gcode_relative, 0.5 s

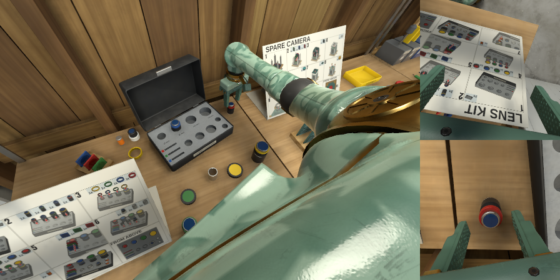R 482 -525 874, 0 0 -100, 7 100 0, 54. L 363 268 1127, 0 1 -100, 30 95 1, 110. Base. Head -42 55. Camera 95 -48 1445, 43 -38 -82, -67 -74 0

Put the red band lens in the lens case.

T1 G91 G1 X1.1 Y-0.2 Z-24.0
